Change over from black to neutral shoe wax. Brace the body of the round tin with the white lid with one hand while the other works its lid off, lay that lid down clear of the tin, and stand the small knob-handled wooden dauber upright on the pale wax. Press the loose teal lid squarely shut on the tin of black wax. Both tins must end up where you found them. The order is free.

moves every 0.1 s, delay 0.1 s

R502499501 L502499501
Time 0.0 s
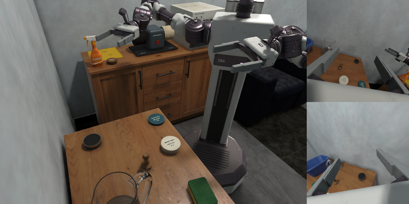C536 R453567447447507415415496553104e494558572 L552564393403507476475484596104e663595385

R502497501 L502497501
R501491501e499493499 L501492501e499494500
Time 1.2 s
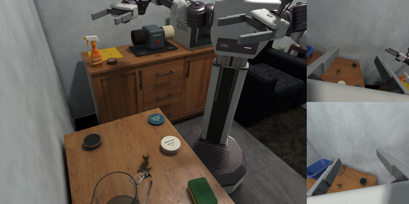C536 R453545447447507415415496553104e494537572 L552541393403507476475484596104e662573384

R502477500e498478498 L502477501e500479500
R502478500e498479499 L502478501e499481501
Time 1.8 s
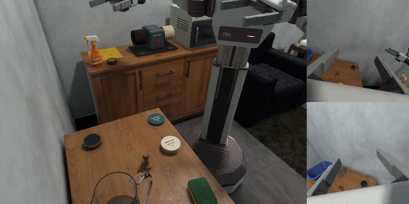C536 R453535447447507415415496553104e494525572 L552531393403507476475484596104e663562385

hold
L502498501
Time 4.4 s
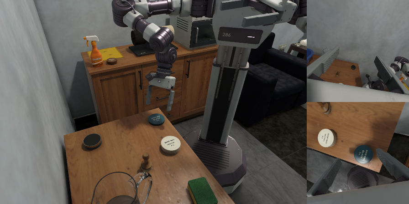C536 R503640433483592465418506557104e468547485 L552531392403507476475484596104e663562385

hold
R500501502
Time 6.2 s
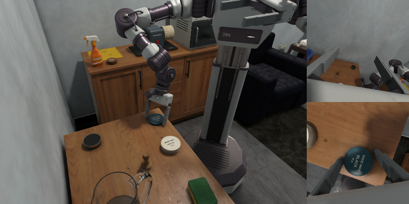C536 R499660431479593470418500557093e470558480 L552531392403507476475484596104e663562385

hold
hold
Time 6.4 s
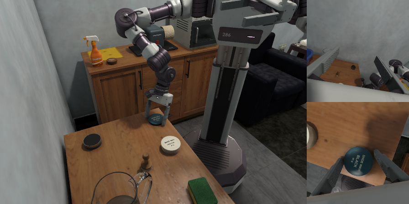C536 R499660432479593469418500557084e470558480 L552531392403507476475484596104e663562385

hold
hold
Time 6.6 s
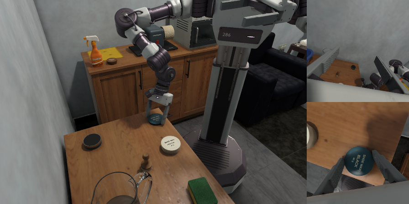C536 R499660432479593469418500557080e470558480 L552531393403507476475484596104e663562385

hold
R501498501
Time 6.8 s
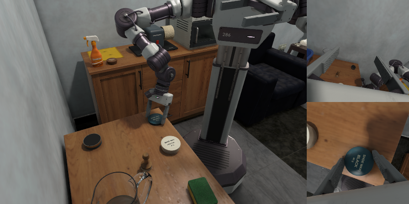C536 R499660432479593469418500557079e470558480 L552531392403507476475484596104e663562385

R499490500
R496481498500501500500
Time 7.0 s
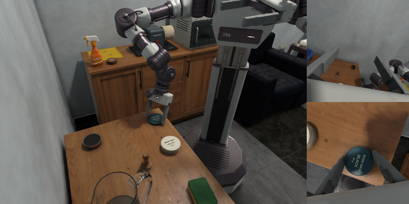C536 R499660432479593469418500557079e470558480 L552531392403507476475484596104e663562385

R484478493500502500500
R470482488501504500500
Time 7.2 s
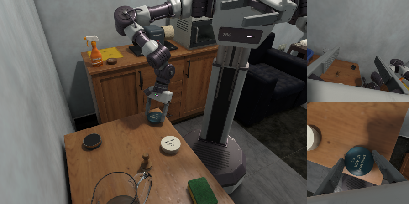C536 R498656431479593469418501557079e470556481 L552531393403507476475484596104e663562385

R457489483501505500500
R451493480500506500500
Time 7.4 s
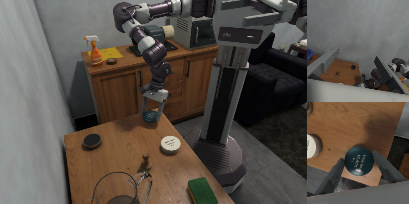C536 R491653428478593470420500560079e469553483 L552531393403507476475484596104e663562385

R449496480499506501500e498494506
R449496479499506501500e500494499
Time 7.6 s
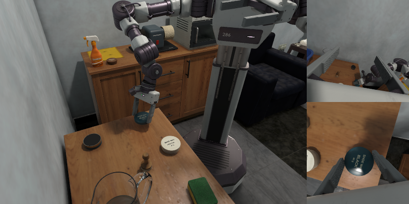C536 R481652424477593472423500563079e468551486 L552531393403507476475484596104e663562385

R449496478500506501500
R450496479500506500500
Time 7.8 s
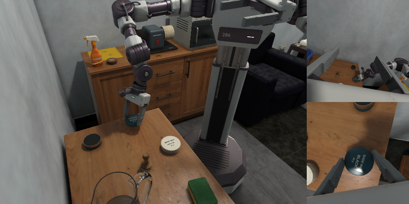C536 R470652420476593472425500566079e467550487 L552531393403507476475484596104e663562385

R452495480499506500500
R455496483499506501500
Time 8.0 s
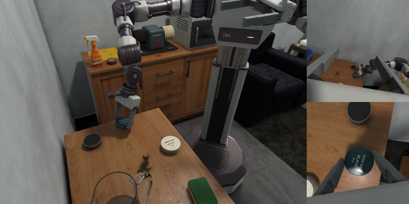C536 R460651416475593474428500569079e468549485 L552531392403507476475484596104e663562385

R466497486500505501500
R477497490500503501500
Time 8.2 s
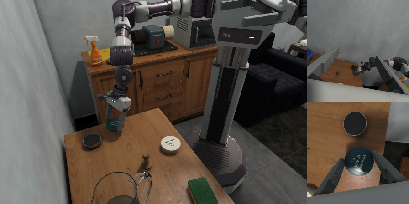C536 R451651412474593474431500572079e468550483 L552531393403507476475484596104e663562385

R489497495
R497498499
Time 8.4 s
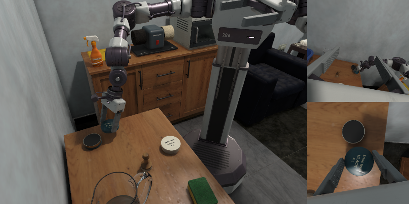C536 R447650410473593475432500573079e469550481 L552531392403507476475484596104e663562385

hold
hold
hold
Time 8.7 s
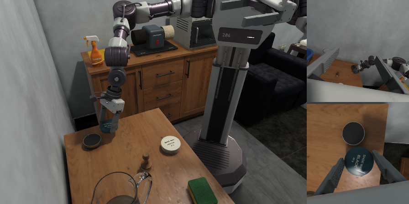C536 R446650410473593475432500573079e469550481 L552531393403507476475484596104e663562385

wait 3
R502497501
R503497501
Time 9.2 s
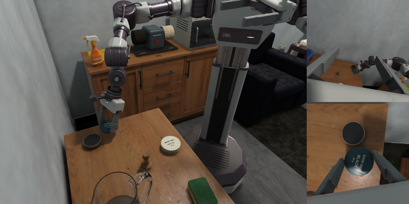C536 R446650410473593475432500573079e469550481 L552531392403507476475484596104e663562385

hold
hold
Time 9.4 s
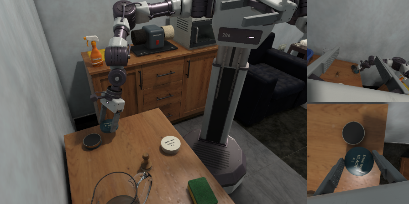C536 R447650410473593475432500573079e469550481 L552531393403507476475484596104e663562385

hold
R495499495
R487500488
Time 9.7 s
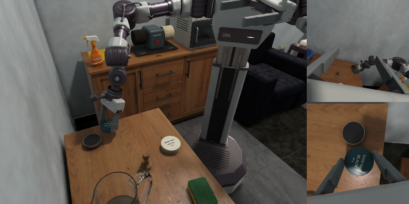C536 R447650410473593475432500573079e469550481 L552531393403507476475484596104e663562385

R479500479
R474500474
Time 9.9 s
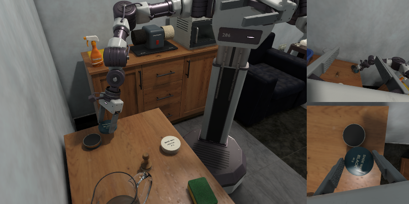C536 R444650408473593475432500573079e470550479 L552531393403507476475484596104e663562385

R472501473
R474501475
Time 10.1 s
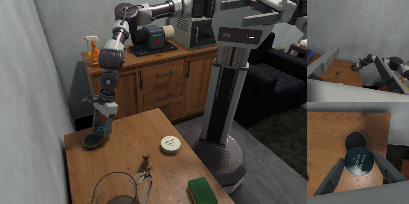C536 R439651403473593475432500573079e472552473 L552531393403507476475484596104e663562385

R483503483
R492505491
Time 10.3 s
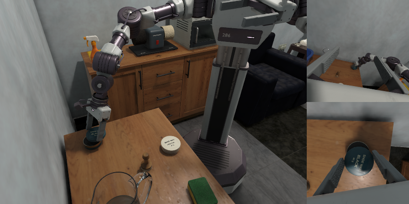C536 R433651398473593475432500573079e476555466 L552531392403507476475484596104e663561385

R498504498
hold
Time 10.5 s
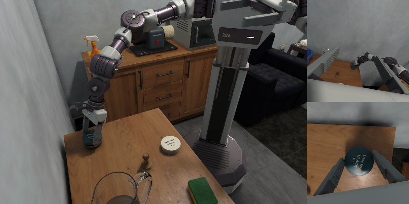C536 R431653395473593475432500573079e479557462 L552531392403507476475484596104e663561385

hold
hold
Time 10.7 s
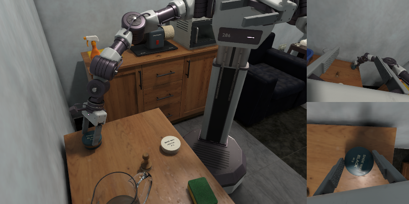C536 R431653395473593475432500573079e479558461 L552531393403507476475484596104e663561385

hold
R502500502
R501502502
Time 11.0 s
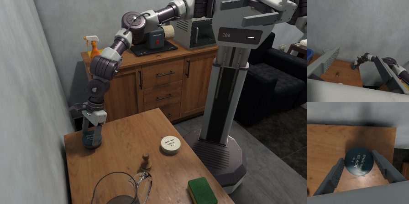C536 R431653395473593475432500573079e479558461 L552531393403507476475484596104e663561385

R501503502
R502504501
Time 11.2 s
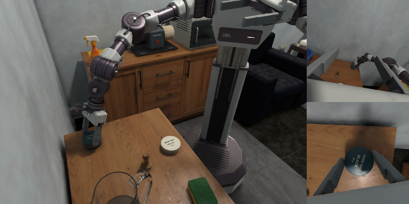C536 R431654395473593475432500573079e479558461 L552531392403507476475484596104e663561385

R502504501
R502504501
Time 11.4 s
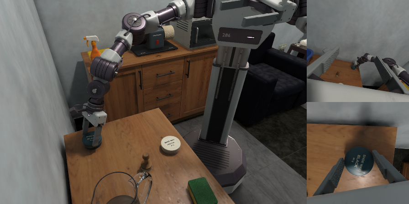C536 R431655395473593475432500573079e480559461 L552531393403507476475484596104e663561385

R502503501
R502503501
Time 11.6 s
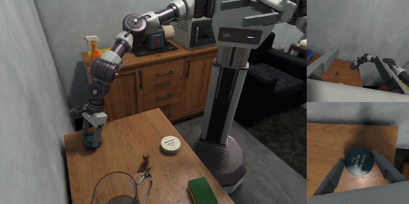C536 R430656395473593475432500573079e480560460 L552531392403507476475484596104e663561385

R502505502
R502507502
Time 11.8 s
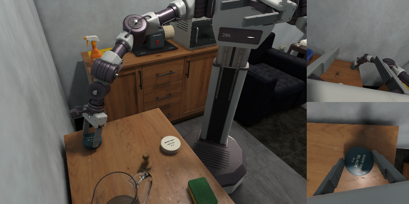C536 R430656395472593474432500573079e480560460 L552531393403507476475484596104e663561385

R502509502
R502510502
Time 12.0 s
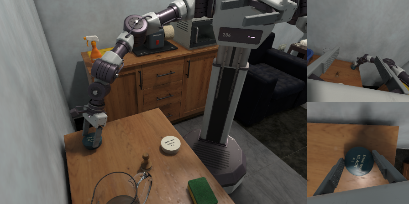C536 R430656395472592474432500573079e481561460 L552531393403507476475484596104e663562385

R502512502
R500500500500500500500
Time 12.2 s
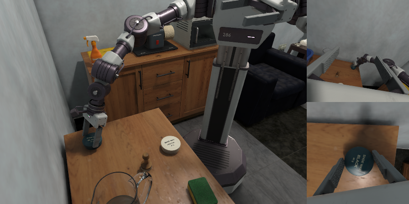C536 R430656395472592474432500573079e481561459 L552531393403507476475484596104e663562385

R501500501
hold
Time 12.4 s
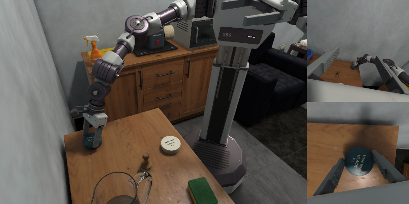C536 R431656395472592474432500573079e481561459 L553531393403507476475484596104e663562385

hold
hold
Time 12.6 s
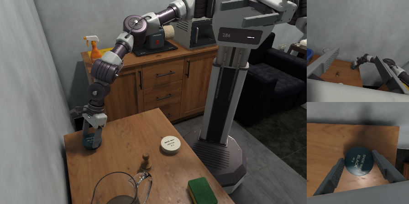C536 R430656395472592474432500573079e480560460 L552531392403507476475484596104e663562385

hold
R503500503501500499515 L500510502
